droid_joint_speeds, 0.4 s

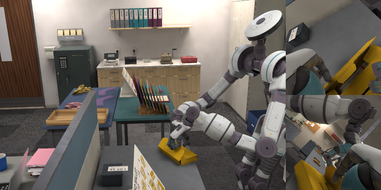R joints 36 35 -41 98 109 -37 -83, 621 16 871, 31 61 -73, 7 75 66, 16, tips 21 33 152, 23 84 155, 9 54 93. L joints 39 23 -30 109 17 -95 36, 653 127 878, -17 0 -99, -98 -5 17, 27, tips 25 -25 133, 25 -91 135, 9 -54 93. Torso joints 532. Base. Camera 1187 1667 1714, -19 -94 -28, -98 20 -3

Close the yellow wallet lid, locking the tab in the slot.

[0.00, 0.00, 0.00, 0.00, 0.00, 0.00, 0.00, 0.61, 0.000, 0.000, 0.000, 0.000, 0.000, 0.000, 0.000, 0.000, 0.000, -0.08, 0.03, -0.01, 0.10, -0.10, 0.11, 0.05, 0.78, 0.000, 0.000, 0.000, 0.000, 0.000, 0.000, 0.000, 0.000, 0.000, 0.000, 0.000, 0.000, 0.000]
